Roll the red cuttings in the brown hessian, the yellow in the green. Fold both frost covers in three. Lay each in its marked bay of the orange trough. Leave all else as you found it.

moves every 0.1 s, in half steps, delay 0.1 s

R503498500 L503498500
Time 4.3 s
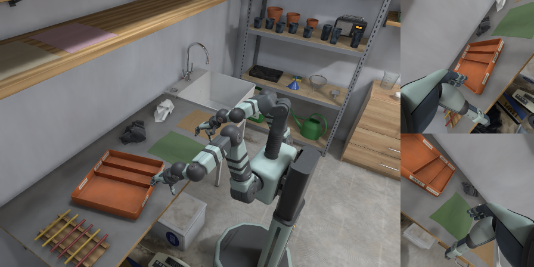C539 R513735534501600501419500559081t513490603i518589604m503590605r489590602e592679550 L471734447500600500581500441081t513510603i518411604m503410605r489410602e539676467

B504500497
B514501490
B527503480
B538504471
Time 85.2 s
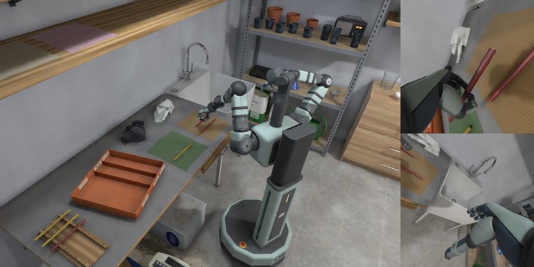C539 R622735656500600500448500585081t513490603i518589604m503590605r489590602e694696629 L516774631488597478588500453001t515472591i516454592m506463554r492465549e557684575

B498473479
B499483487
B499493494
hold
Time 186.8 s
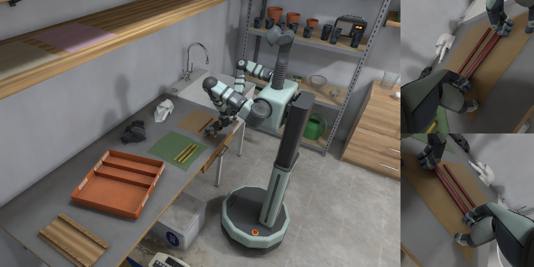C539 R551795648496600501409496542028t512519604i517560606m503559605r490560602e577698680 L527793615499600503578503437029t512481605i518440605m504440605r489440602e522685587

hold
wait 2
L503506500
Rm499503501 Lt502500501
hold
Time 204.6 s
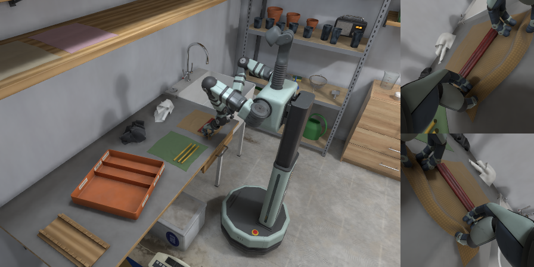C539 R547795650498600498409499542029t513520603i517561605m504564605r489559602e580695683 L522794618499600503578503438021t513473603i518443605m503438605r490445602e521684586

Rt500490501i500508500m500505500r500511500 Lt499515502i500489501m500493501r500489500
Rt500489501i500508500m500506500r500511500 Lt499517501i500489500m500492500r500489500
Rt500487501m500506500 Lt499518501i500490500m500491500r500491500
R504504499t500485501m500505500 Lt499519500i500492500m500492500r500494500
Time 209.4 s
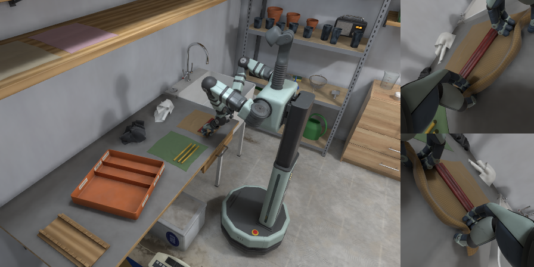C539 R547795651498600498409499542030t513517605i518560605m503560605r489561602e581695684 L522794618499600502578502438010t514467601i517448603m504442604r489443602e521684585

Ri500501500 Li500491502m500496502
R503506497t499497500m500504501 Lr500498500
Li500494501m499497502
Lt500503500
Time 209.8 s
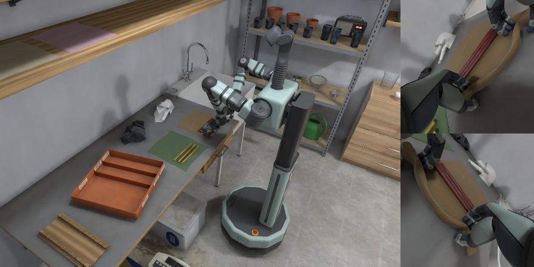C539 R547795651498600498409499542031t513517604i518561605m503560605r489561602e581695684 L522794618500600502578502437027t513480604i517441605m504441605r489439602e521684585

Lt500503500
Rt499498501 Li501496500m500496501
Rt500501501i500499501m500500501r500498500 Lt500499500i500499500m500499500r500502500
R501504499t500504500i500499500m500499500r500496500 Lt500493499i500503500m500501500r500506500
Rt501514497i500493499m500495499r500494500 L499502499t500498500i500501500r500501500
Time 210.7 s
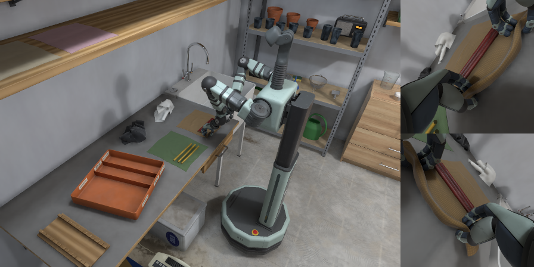C539 R546795651498600498409499542022t513524604i518558605m503558605r489556602e581695684 L522794618500600502578502437017t513473603i518444604m503443604r489444602e521684585

R503502497t501512497i500493499m500497499 L503502497t500496500i500503500m500502500r500502500
Rt501516495i499491498m500495499 L501502499t500503501i500498501m500499501r500501500
Rt502520492i499488496m500493498 Lt500500501i500501501m500502501
R501502499t501514494m500493498r500498500 Lt500496499i500502500m500501500r500502500
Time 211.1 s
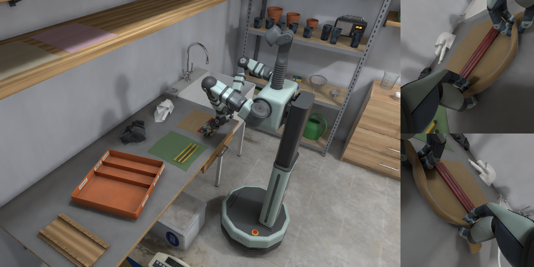C539 R546796651498600498409498542004t514536601i517550604m503556604r489553602e581695683 L522794618500600502578502437019t513475604i518444605m503443605r489445602e521684585

Rt500506498i500495498m500495499r500497500 Lt501484495i500508498m500504499r500503500
R501502499t500500501i500497500m500498501 Lt500501500i500501500m500501500r500501500
Rt500497502i500499501m500499501r500497500 L503502497m500501501r500498500
Rt499495503i500500501m500500501 L503502497i500497501
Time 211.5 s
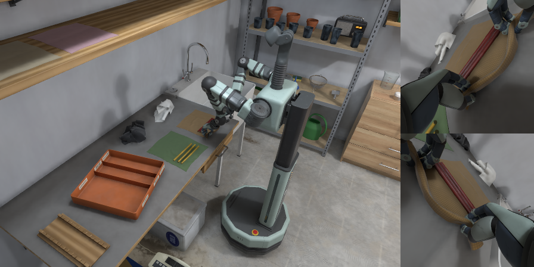C539 R546796651497600498409498542000t514538600i517549604m503552604r489551602e581695684 L522794618499600502578502438011t513469603i518447605m503444604r489447602e521684585

Rt499495502r500498500 Lm500501501
Lt500500501i500500501m500502500r500501500
Rt500496501i500502501m500500501r500501500 Lt500497500i500501500m500501500r500504500
R501502499t500494501i501503501m500501501r500504500 L501504499t501489497i500505498m500503499r500506500
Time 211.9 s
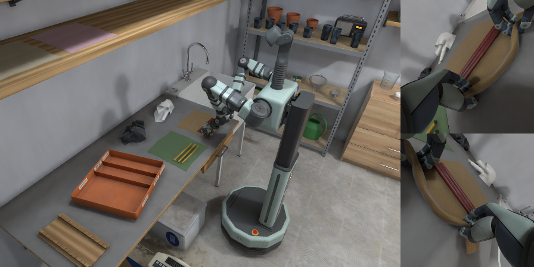C539 R546796651497600499409498542005t513533603i517549604m503552604r489549602e581695684 L522793618499600502578502437018t513476605i518446605m503445605r489445602e521683585

Rt500493501i501504501r500505500 Lt500499500i500501500m500502500r500503500
Rt500496501i501502501m500500501r500502500 L501502499t500499500i500502500
Rt500501500i500501500r500497500 Li500498501m500499501
Rt501509498i500497499m500499500r500495500 Lt501487496i500506498m500504499r500502500
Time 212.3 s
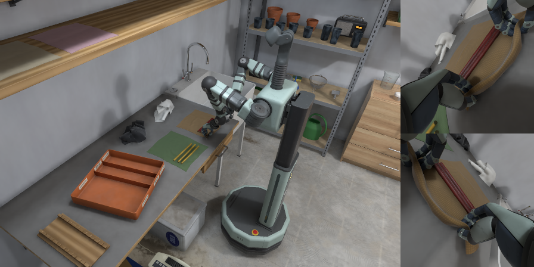C539 R546796651497600498409498542009t513529603i518550604m503551604r489552602e581695684 L521793618499600502578502437013t513472604i518449605m503446605r489449602e521683585

R501502499t501516495i499493498m500497499 Lt503476490i499512495m500507497
Rt502518493i499491497m500496498 Lt499501501i500500501m500502501r500501500
R501502499t503523487i499487494m500493497r500499500 L501502499t499509503i500496502m500503501
Rt503521489i500487495r500499500 Lt500498500i500502500m500499501r500502500
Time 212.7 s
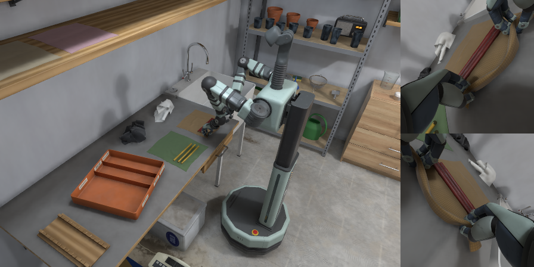C539 R546796651498600498409498542000t513537602i517548604m503550604r489548602e581695684 L522794618500600502578502438002t513465603i517452604m503450604r489451602e521684585

Rt503518491i500488496m500495499 Lt502481492i500510496m500504498r500503500
Rt502515493i500489496m500497499r500498500 Lt500502501i500499501m500501501r500499500
Rt502513494i499490496m500497499 Lr500498500
R501500499t501512495i499491497r500498500 L501500499t499508502
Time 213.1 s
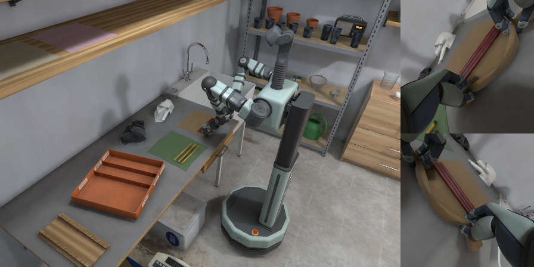C539 R546796651497600498409498542000t513537602i518548604m503548603r489546602e581695684 L521794618500600502578502438001t513466603i518452605m503451604r489452602e521684585

Li500497501
Lt500504500m500499501
hold
Rt502513494m501496499r500499500 Li500497501
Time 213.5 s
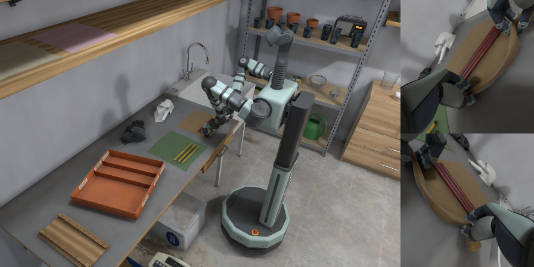C539 R546796651498600498409499542000t513537602i517548605m503548604r489545602e581695684 L521793618500600502578502437008t513472605i518451605m503451605r489450602e521683585

Rt503519491i500487495m501495499 Lt500497500i500502500m500502500r500503500
Rt504527484i499482491m501492497 Lt500495500i500505500m500505500r500505500
Rt504528483i499481491 Lt500494500i500505500r500505500
Rm500491496r500499500 Lt500495500i500506500m500505500r500505500
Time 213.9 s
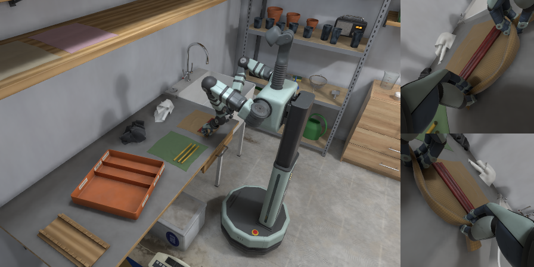C539 R546796651498600498409498542000t513538602i519547605m504548604r489545603e581695684 L521793619499600502578502437004t513470605i518454606m503453605r489453602e521683585

Rt505527483 Lt500495500i500506499m500500499r500505500
Ri499480490 Lt500494500i500507499r500506500
Lt500493499m500500499r500505500
Rt506527483r500499500 Lt500492498m500502500
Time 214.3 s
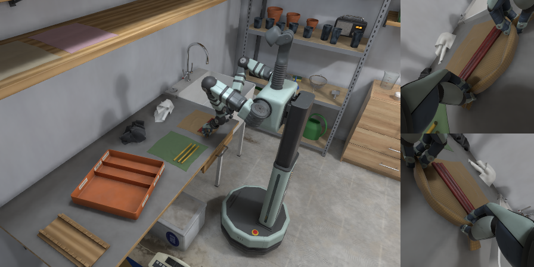C539 R546796651498600498409498542000t512539602i518548605m503548604r489544603e581695684 L521793618500600502578502438000t513467606i519455606m503454605r489460603e521683585

Lt502479490i498515494m500507498
R501500499 Lt504467481i497522489m501510495
Lt505462476i496526487m501511494
Lt505463477i495525487
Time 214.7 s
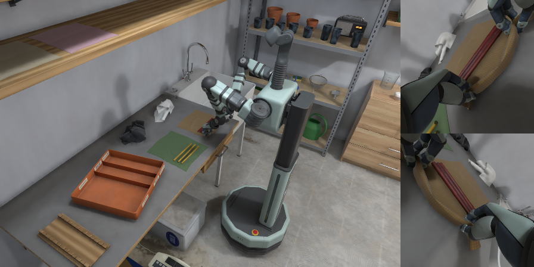C539 R546796651498600498409499542000t512539602i518548605m503548604r489543603e581695684 L521793618500600502578502438000t513465605i519455606m504457604r489462602e520683585

Rm500491496
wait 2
Ri498479490
Rm501491496
Ri498479490
Rt505528483r500499499
Rm502490496
Rt505528482
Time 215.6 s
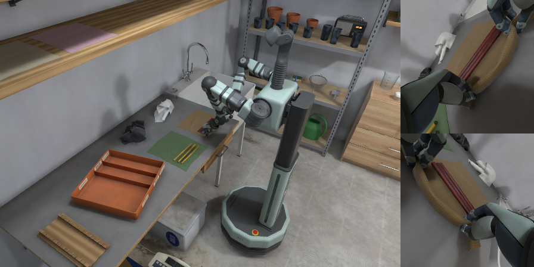C539 R546795651498600498409498542000t512539602i518547605m502547604r489543602e581695684 L521793618500600502578502438000t513466605i519455606m504457604r489462602e521683585

Rm501490495
Ri498478489r500499500
hold
R501498499 L501500499
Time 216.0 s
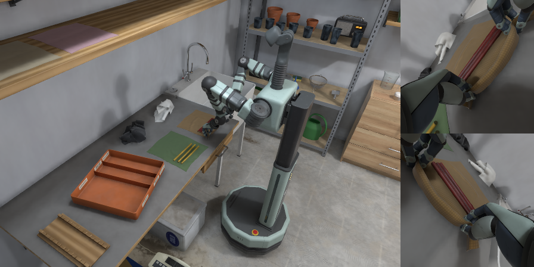C539 R546795651498600498409498542000t512539602i518548605m503547605r489542602e581695684 L521793618500600502578502438000t513466605i519455606m504457604r489462602e521683585

R500496500 L500496500
R499492501 L499492501
R499488501 L499488501
R499484501 L499486501
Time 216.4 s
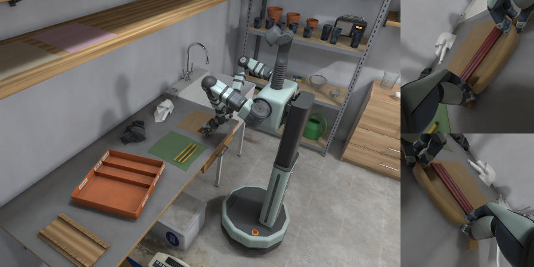C539 R545795652498600498409499542000t512539602i517548605m503547605r489541602e581694684 L521792619500600502578501438000t513465605i519455606m504457604r489462602e521682585

R497484500 L499486501
R497486500 L499486501
R497486500 L499488501
R497488500 L499490501
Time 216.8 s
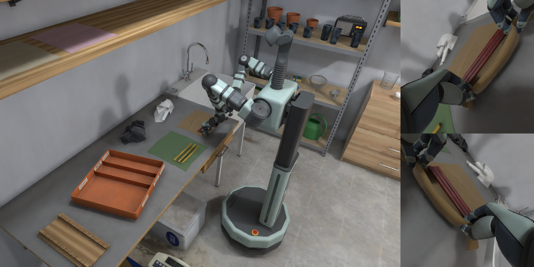C539 R545792652498600498409499542000t512539602i517548605m503547605r489541602e582692684 L520790619500600502578501438000t513465605i519455606m504457604r489462602e521680584

R500492500 L499492501
R501496499 L500494500
hold
R501498499
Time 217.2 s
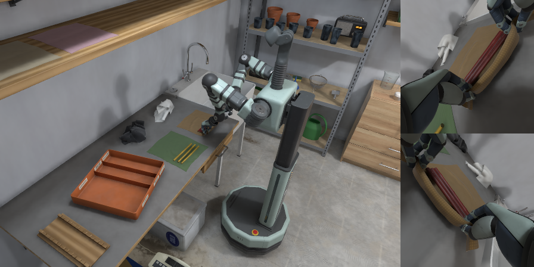C539 R544790652498600498409499542000t512539602i517548605m503547605r489541602e582690684 L520788619500600502578501437000t513465605i519455606m504457604r489462602e521678583

R501498499
hold
R500496500499500499500 L500496500499500499500
R496492501497500494500 L496494501496500496500
R491488506494500491500 L490492504494500491500
R487486507495500489500 L487490504493500487500
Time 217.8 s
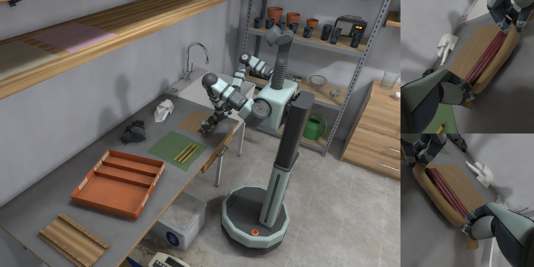C539 R544789653501600497409502542000t512539602i517548605m503547605r489541602e584688685 L519787620502600500578498437000t513465605i519455606m504457604r489462602e521676581

R484486510490500484500 L484488507490500484500
R483488511488500481500 L481490510489500483500
R481492512488500479500 L480494511488500481500
R481496512488500479500 L481496512486500480500
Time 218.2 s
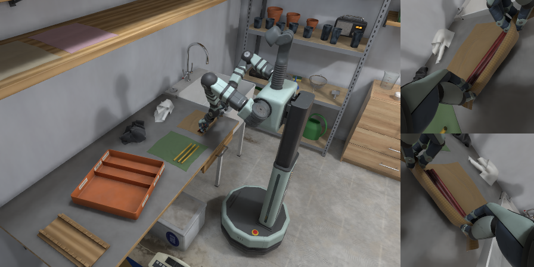C539 R541787655511599491410514541000t512539602i517548605m503547605r489541602e586686687 L516786621513599494577486438000t513465605i519455606m504457604r489462602e520674577

R483496511488500479500 L481498512486500477500
R483496511486500477500 L480500511486500477500
R483498511486500477500 L481500510485500479500
R483500511485500479500 L484502510485500479500
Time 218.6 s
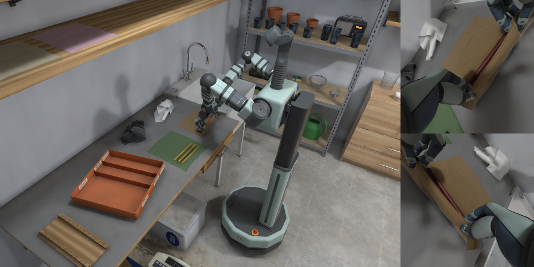C539 R537786657527594481414533539000t512539602i517548605m503547605r489541602e586685687 L512785624529594484573468440000t513465605i519455606m504457604r489462602e519675576

R484502510485500479500 L484504510486500477500
R484502510486500477500 L483504511486500477500
R484504510488500479500 L484506510485500479500
R484508510488500479500 L484508510486500480500
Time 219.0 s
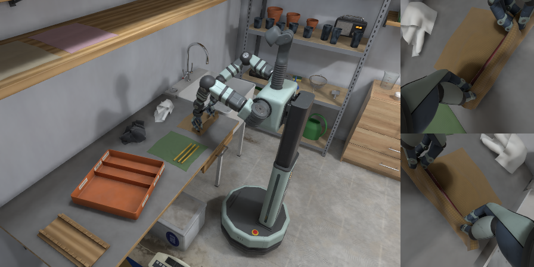C539 R533787659543586471421551535000t512539602i517548605m503547605r489541602e583688684 L508785626545586475566449445000t512465605i519455606m504457604r489462602e518679579

R486510508488500479500 L486510508486500480500
R487510507486500480500 L486510508488500481500
R490508507489500483500 L490510507489500483500
R494506506493500487500 L493508504493500487500
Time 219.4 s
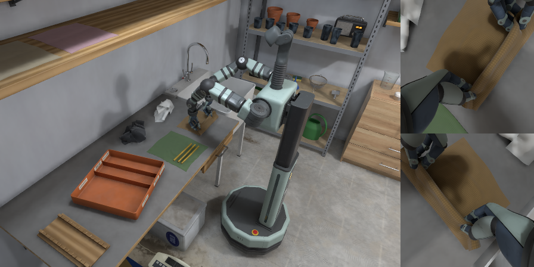C539 R530789661556575463430566529000t512540602i517548605m503547605r489541602e577693678 L505787628557575467557434451000t512465605i519455606m504457604r489462602e519687584

R499502501 L499502501496500493500
R501500499499500499500
hold
hold
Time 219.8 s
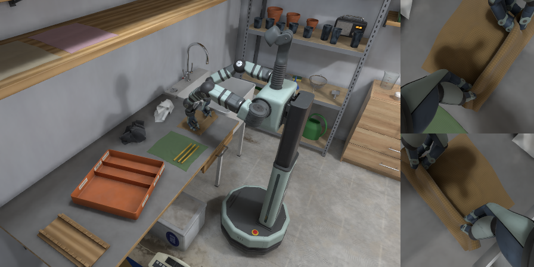C539 R529790662560570461435571526000t512540602i517548605m503547605r489541602e574696675 L504788629562570464553429453000t513465605i519455606m504457604r489462602e520692587

hold
R501504501496500493500 L497504500497500494500
R499506501493500487500 L496508501493500487500
R497510503490500484500 L494510503490500484500
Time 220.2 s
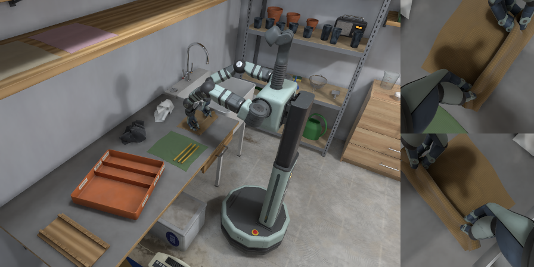C539 R529790662562567459437574525000t512540602i517548605m503547605r489541602e572699671 L504788629564567463551427454000t513465605i519455606m504457604r489462602e520695589

R496508504490500484500 L494508503489498486500
R499508504490502484500 L496508501490498484500
R500504500493500487500e484564449 L499506501492500486500
R501500496496498493500
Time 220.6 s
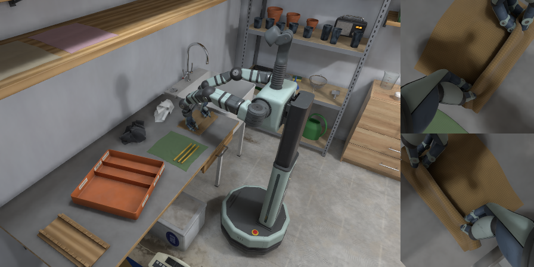C539 R528792663568557455446581520000t512540602i517548605m503547605r489541602e568707664 L502790629571558459543419460000t513465605i519455606m504457604r489462602e523704592

hold
L504500496500500500500
hold
hold
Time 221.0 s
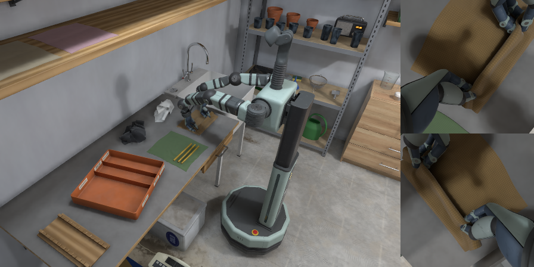C539 R527792663571554454448583518000t512540602i517548605m503547605r489541602e567712660 L502790630573554458540417461000t513465605i519455606m504457604r489462602e524708594

hold
R504498499
Rt505525485i499480491m501491496r500501500 Lt505466480i496523488m500508496r500499500
Rt503513494i500487495m501495498r500503500 L507500496t503480490i498514494m500503498r500496500
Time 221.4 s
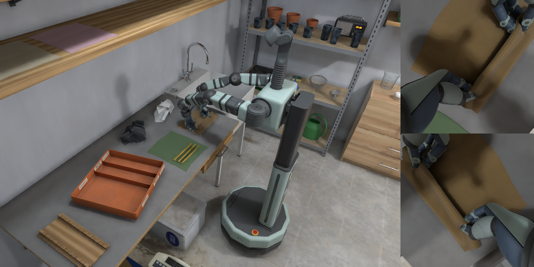C539 R527792663571554454448583518000t512540602i517548605m503547605r489541602e567712660 L502790630573554458540417461000t513465605i519455606m504457604r489462602e524708594

R507498499t501496501i500498499m500501500r500507500 Lt501496498i499503498m500499501r500494500
R509498497t501490502i499501499m500503500r500507500 L507498493499500499500t500506500i498496499m500494501r500492500
R507496496t500489502i499502499r500506500 L509498494t500503500i496498499m500496501
R506494497t501487502i499505500m500505500r500505500 L509496494t500507500i498495499m500493501r500493500
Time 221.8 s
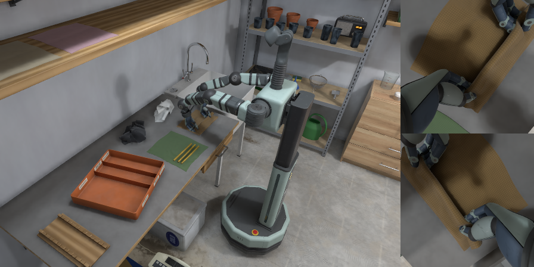C539 R527792663571554454448584518002t512534603i518548605m503548605r489548602e567712660 L502790629573554458540417462000t513467604i519454605m504455604r489455602e524708594

R506492497t500494501i500504501m500503501 L507496496t500503500i499498500m500495501r500497500
R506492497t500495500i500505500m500505500r500505500 L507496496t500505500i500495500m500492501r500495500
R504492499t500498500i500503500m500503500 L504494499t500502500i500497500r500497500
R501490501t500496500i500504500m500505500r500505500 L501492501500502500500t500505500i500494500m500490501r500494500
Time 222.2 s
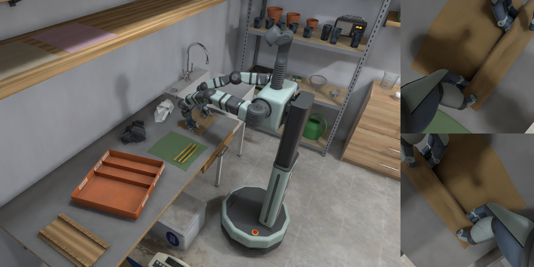C539 R528791663571554454448583518015t513525604i517553605m503553605r489553602e567710661 L503789629573554458540416462009t513472604i518450605m504450605r489450602e523706593

R496488504500500503500t500498500i500502500m500502500r500502500 L496490504503502503500t500502500i500497500m500492501r500497500
R489488508503500506500t500496500i500504500m500504500r500504500 L487488507504500504500t500505500i500495500m499490500r500495500
R486486511504500507500 L481486510504500507500t500503500i500498500r500498500
R486484508506500509500t500496500i500504500m500504500r500504500 L483486511506500509500t500506500i500495500m500496500r500495500
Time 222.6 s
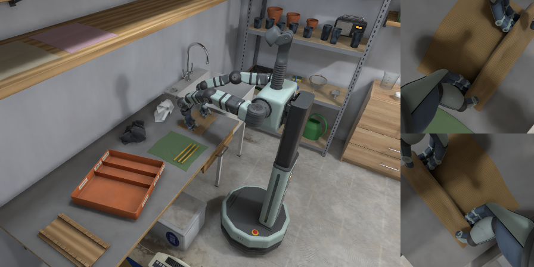C539 R525789664569556455446582519023t513522604i517557605m503557605r489557602e567710660 L501787631571556458541418460020t513476604i518445605m503441605r489444602e524706594

R490484507507502513500m500502500 L487482507508500511500t500503500i500497500m500501500r500497500
R500480503510502516500t500496500i500504500m500504500r500504500 L497478500508500514500t500506500i500494500m501499500r500494500
R506476500511500517500m500502500 L503474497511500517500t500504500i500497500m501500500r500497500
R509472497512500519500t500495500i500505500m500505500r500505500 L506472497512500519500t500506500i500494500m500496500r500494500
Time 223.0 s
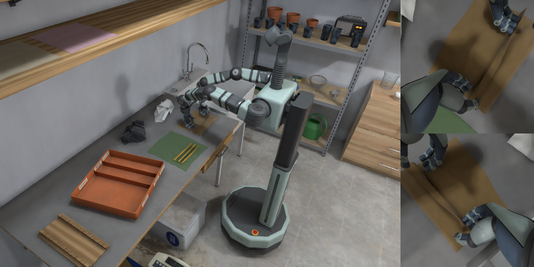C539 R522786666563565458438575524030t512518604i517561605m503561605r489562602e568704664 L498784632566565461548425456029t512481604i518440605m503439605r489439602e523700593

R509472497514500520500t500497500i500502500m500502500r500502500 L504470496512498521500t500503500i500498500m500498500r500498500
R506470497514500523500t500495500i500505500m500505500r500505500 L504472496514500523500t500505500i500495500m500495500r500495500
R506474497515500524500t500498500i500502500m500502500r500502500 L506474497515500524500t500502500i500498500m500498500r500498500e489456466
R506478497517500526500t500495500i500505500m500505500r500505500 L506478497517500526500t500505500i500495500m500495500r500495500
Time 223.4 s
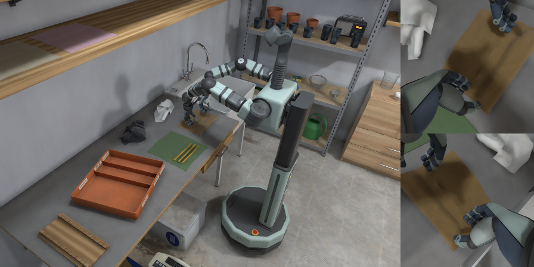C539 R523780666551578465427561531039t512513604i517565605m503565605r489566602e575693676 L498779632554578469560438449038t512486604i518435605m504435605r489435602e520686586

R507486496517500526500t500498500i500502500m500502500r500502500e535486539 L506484494518500527500t500502500i500498500m500498500r500498500
R510492493518500527500t500495500i500505500m500505500r500505500 L510490493518500527500t500505500i500495500m500495500r500495500
R516498490518500527500t500498500i500502500m500502500r500502500 L516496490518500527500t500502500i500498500m500498500r500498500
R521498488517500529500t500495500i500504500m500505500r500504500 L523498486518500527500t500505500i500495500m500495500r500495500
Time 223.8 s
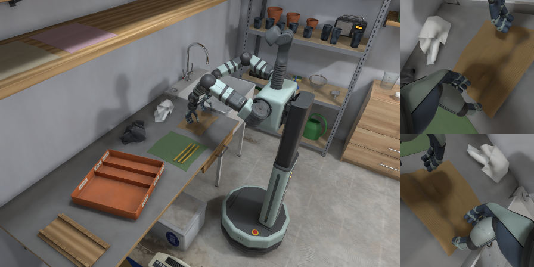C539 R524778665534591477417541538047t512510604i518570605m503569605r489570602e584688685 L499776632537591479571459442046t512490604i518431605m504431605r489431602e519677578

R526500483517500529500t500498500i500501500m500502500r500501500 L526498483518500527500t500502500i500498500m500499500r500498500
R529502481518500527500t500495500i500504500m500505500r500505500 L529500481518500527500t500505500i500496500m500496500r500496500
R529504483515500521500t501498500i500502500m500502500r500502500 L527502482515500524500t501502500i500499500m500499500r500499500
R523504486511500517500t501496500i500504500m500503500r500504500 L521502485512500519500t501504500i500496500m500496500r500496500
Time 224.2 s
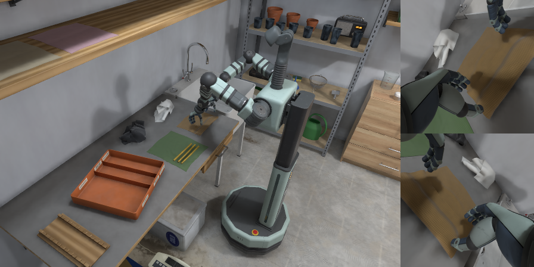C539 R529778662513599490410516541056t512505605i518573605m503574605r489574602e590686690 L504777628515599493577484438054t512494604i518427605m503427605r489427602e519671573

R514504492507500513500 L513502490508500511500
Rt500498500 L507500496
hold
R501498499 Lt500501500
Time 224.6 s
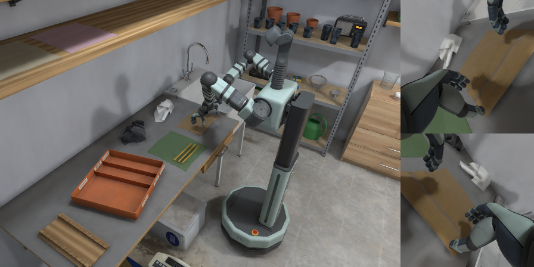C539 R531779661507599493410510542060t513503605i518576605m503575605r489576602e590687691 L506777628510599497578490438059t513496604i518424605m503425605r489424602e519671573

hold
Lt504499501i500497500m500499500
Lt524485500i501490498m500491501r500497500
Lt543463490i502471490m500474498r499484498
Lt543443474i504462480m500462491r498474494
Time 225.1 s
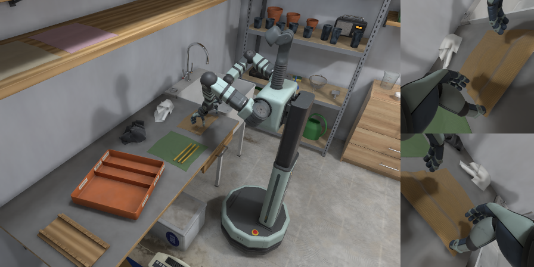C539 R531779661508599492410510542060t513503605i518576605m503575605r489576602e590686691 L506777627510599496578490438060t519494605i518421605m503422606r489423602e519671573

Lt519435462i503469480m500462484r497461482
Lt494446465m500472483r497470482
Lt486468477i501493493m500486490r498483487
Lt489487492m500493493r499494493
